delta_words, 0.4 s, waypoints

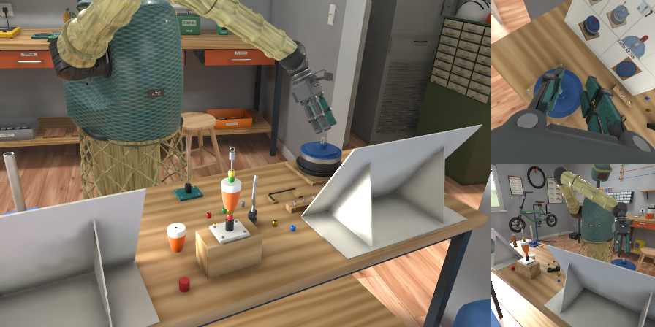R 262 440 1203, 49 83 -28, -50 0 -87, 39. Camera 613, 2 44 90, 100 -5 0

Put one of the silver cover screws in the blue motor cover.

R left 45 down 31 near 106 tipaway 12 cw 18 tipleft 15 close 10
